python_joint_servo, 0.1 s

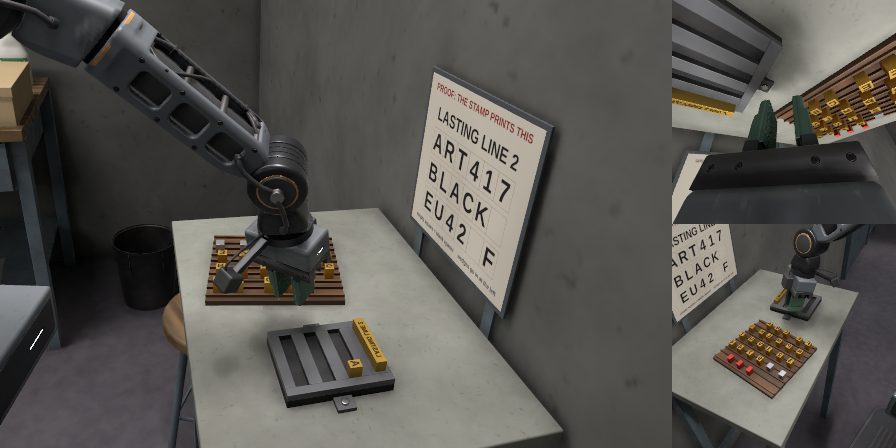R joints -11 27 103 17 41 -58, 531 128 932, 14 22 -97, -84 54 0, 23. Torso joints 477. Camera 512 -533 1369, 9 89 -45, 99 -6 8
arm.servo_j([-0.191, 0.470, 1.804, 0.298, 0.708, -1.017])
arm.gripper.move(0.023)
torso.move(0.477)

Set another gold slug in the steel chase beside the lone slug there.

arm.servo_j([-0.260, 0.421, 1.885, 0.236, 0.619, -0.743])
